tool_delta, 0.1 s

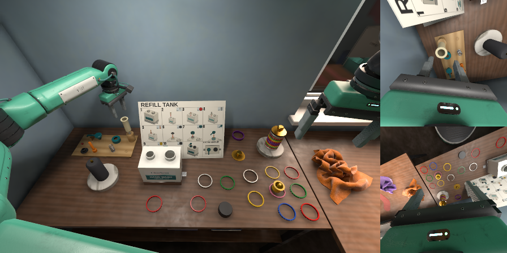R 304 276 242, 0 100 0, -98 0 19, 110. L -339 519 616, -3 100 0, -43 -1 -90, 52. Base. Camera 749, 0 71 70, 100 0 0

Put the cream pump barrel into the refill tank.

R500500500500500500500 L499497516501502513500 B500500500
